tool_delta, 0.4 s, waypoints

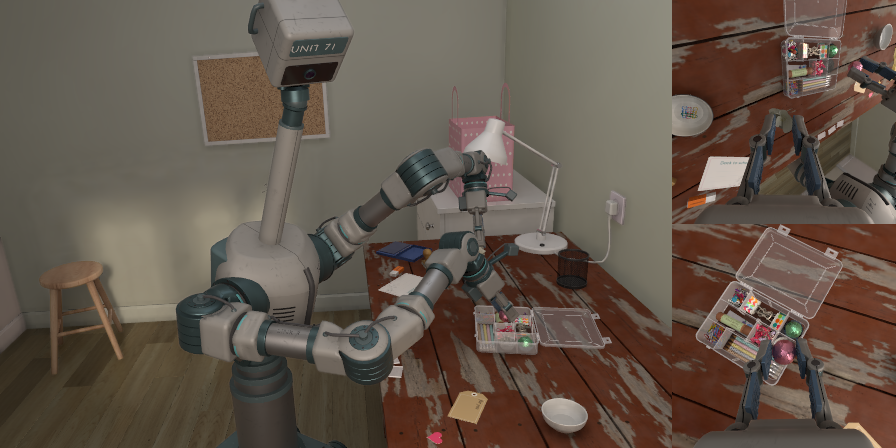R 348 626 1161, 54 82 20, 35 0 -94, 31. L 351 557 1423, -2 87 -49, -27 -47 -84, 22. Base. Camera 731, -2 32 95, 100 7 0

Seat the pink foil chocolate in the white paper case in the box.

R506497504501501497495 L502501501499500500499 B500500500
